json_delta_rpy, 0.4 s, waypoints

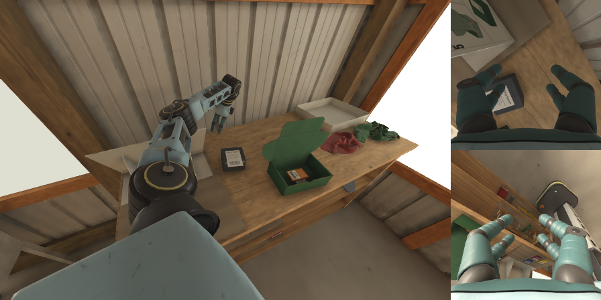R 464 -180 1117, -2 25 -97, -84 -53 -12, 40, tips 18 -28 131, 19 28 131, -19 28 131, -19 -28 131. L 399 677 1044, -20 21 -96, 69 73 1, 75, tips 19 47 131, 19 -45 132, -19 -45 132, -19 45 131. Base. Head 60 42. Camera 97 74 1476, 37 64 -67, 87 -50 0

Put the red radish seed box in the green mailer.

{"right": {"position": {"x": -0.8, "y": 0.4, "z": 0.3}, "thumb": {"thumb_x": 0.0, "thumb_y": -0.1, "thumb_z": 0.0}, "index": {"index_x": 0.0, "index_y": 0.4, "index_z": -0.1}, "middle": {"middle_x": 0.0, "middle_y": 0.4, "middle_z": -0.1}, "ring": {"ring_x": 0.0, "ring_y": -0.1, "ring_z": -0.1}}, "left": {"position": {"x": -93.0, "y": 68.2, "z": -4.6}, "rotation": {"roll": 2.9, "pitch": 3.3, "yaw": -40.0}, "grip": 0.74, "thumb": {"thumb_x": 0.0, "thumb_y": 4.4, "thumb_z": -0.1}, "index": {"index_x": 0.0, "index_y": -5.8, "index_z": -0.5}, "middle": {"middle_x": 0.0, "middle_y": -6.5, "middle_z": -0.3}, "ring": {"ring_x": 0.0, "ring_y": 6.5, "ring_z": -0.3}}, "base": {"forward": -0.2, "left": 0.0, "turn_left": 0.0}}
